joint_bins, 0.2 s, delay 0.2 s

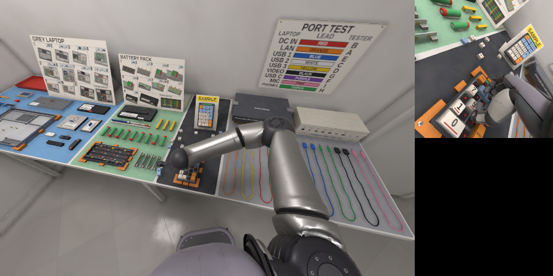R joints 92 21 69 113 -123 -82 118, 426 32 27, -14 5 -99, 94 -31 -15, 14, tips 14 21 90, 14 57 90, 5 37 62, -8 34 55. Torso joints 743. Base. Head -8 52. Camera 124 -12 609, 61 -8 -79, -14 -99 0

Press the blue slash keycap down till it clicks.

126 128 129 127 127 127 127 44 128 128 128 128 128 129 128 128 128 128 128 128 127 128 128 128 128 128
